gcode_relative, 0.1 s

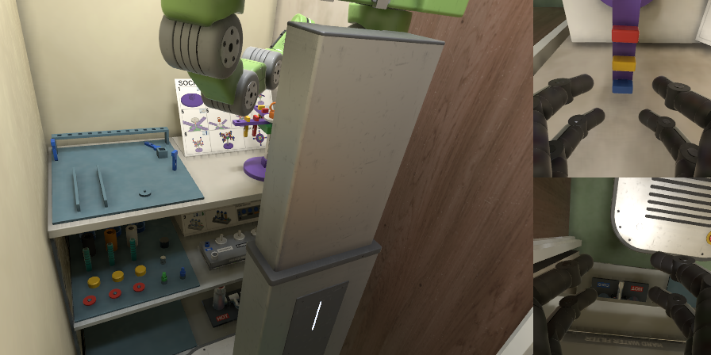R 215 -186 610, -21 0 -98, -17 99 3, 50, tips 18 -33 147, 18 33 147, -18 33 147, -18 -33 147. L 459 -320 1110, -1 -25 -97, 100 -1 -1, 51, tips 18 34 146, 18 -33 146, -18 -25 148, -18 25 148. Base. Camera -535 404 1469, 74 -46 -49, -46 -88 13

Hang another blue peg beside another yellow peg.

T1 G91 G1 X0.0 Y0.0 Z0.0 A0.0 B0.0 C0.0 S50.2
T2 G91 G1 X-0.4 Y0.0 Z0.0 A0.0 B0.0 C0.0 S45.7
T2 M100 (thumb) 0.0 -1.1 0.0
T2 M100 (index) 0.0 0.9 0.0
